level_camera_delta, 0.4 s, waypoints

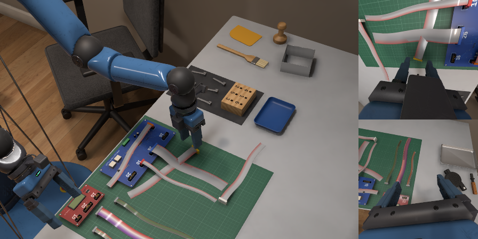R -310 980 613, 63 71 -33, -26 -20 -94, 94. L -3 1082 903, 11 99 -7, -68 13 72, 44. Camera 1946, -3 74 67, 100 4 0

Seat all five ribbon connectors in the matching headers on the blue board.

R500500500 L512516507509521511500
